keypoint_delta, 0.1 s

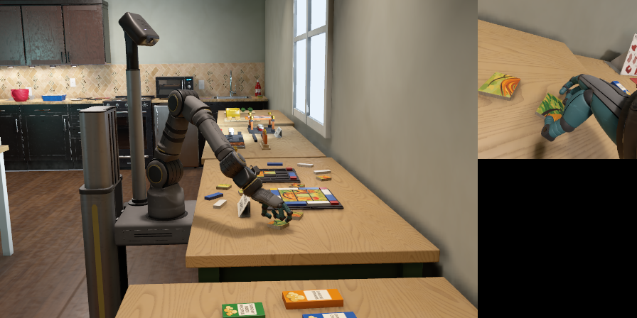R 114 457 1394, 24 93 28, 76 0 -65, 33, tips 13 8 92, 13 71 93, 5 37 62. Base. Camera 476, 0 19 98, 100 1 0

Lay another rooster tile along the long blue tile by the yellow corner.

R500503500496499503503499498t500500500i500500500m500500499 B500500500
